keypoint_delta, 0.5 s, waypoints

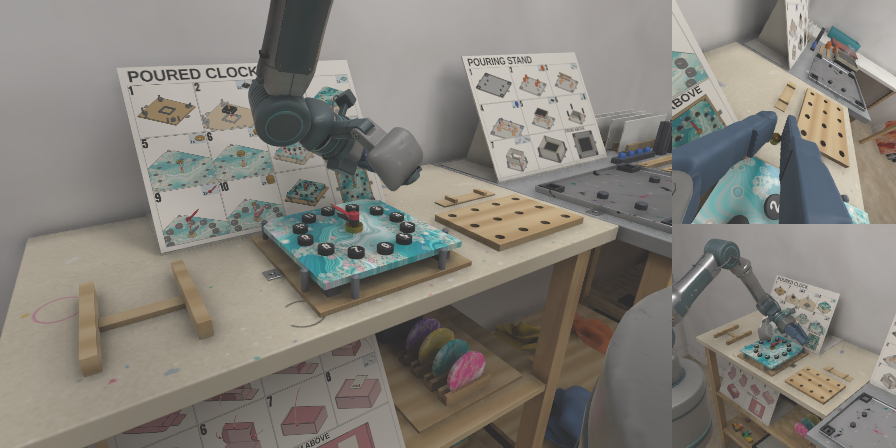R 101 196 698, 72 48 50, 63 -15 -76, 11. Base. Camera 280, -1 39 92, 100 2 0

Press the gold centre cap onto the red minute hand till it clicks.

R420498420545497428520499438
